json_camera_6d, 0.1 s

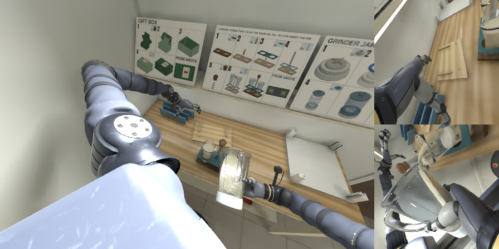R 188 221 517, -83 -40 -38, -49 19 85, 96, tips 14 -9 123, 20 111 121, 3 106 125, -13 105 122, -29 105 102. L -1 -56 818, 0 64 76, -98 15 -12, 96, tips 15 36 106, 21 -130 107, 4 -131 108, -13 -131 105, -31 -124 85. Base. Head 55 50. Camera 775, 0 -64 -77
{"right": {"position": [0.188, 0.221, 0.517], "rotation": [0.266, -0.895, 0.357, -0.486, 0.195, 0.852], "gripper": 0.096, "thumb": [0.014, -0.009, 0.123], "index": [0.020, 0.111, 0.121], "middle": [0.003, 0.106, 0.125], "ring": [-0.013, 0.105, 0.122], "little": [-0.029, 0.105, 0.102]}, "left": {"position": [-0.001, -0.056, 0.818], "rotation": [0.194, 0.750, -0.633, -0.981, 0.149, -0.125], "gripper": 0.096, "thumb": [0.015, 0.036, 0.106], "index": [0.021, -0.130, 0.107], "middle": [0.004, -0.131, 0.108], "ring": [-0.013, -0.131, 0.105], "little": [-0.031, -0.124, 0.085]}, "base": [0.000, 0.000, 0.000], "head": [0.963, 0.871]}

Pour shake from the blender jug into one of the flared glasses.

{"right": {"position": [0.187, 0.218, 0.514], "rotation": [0.266, -0.889, 0.373, -0.486, 0.210, 0.848], "gripper": 0.088, "thumb": [0.016, 0.038, 0.124], "index": [0.020, 0.085, 0.127], "middle": [0.004, 0.088, 0.125], "ring": [-0.012, 0.099, 0.123], "little": [-0.028, 0.103, 0.103]}, "left": {"position": [-0.001, -0.056, 0.817], "rotation": [0.194, 0.750, -0.632, -0.981, 0.149, -0.125], "gripper": 0.096, "thumb": [0.016, 0.036, 0.106], "index": [0.021, -0.130, 0.107], "middle": [0.004, -0.131, 0.108], "ring": [-0.012, -0.131, 0.104], "little": [-0.031, -0.125, 0.083]}, "base": [0.000, 0.000, 0.000], "head": [0.960, 0.870]}
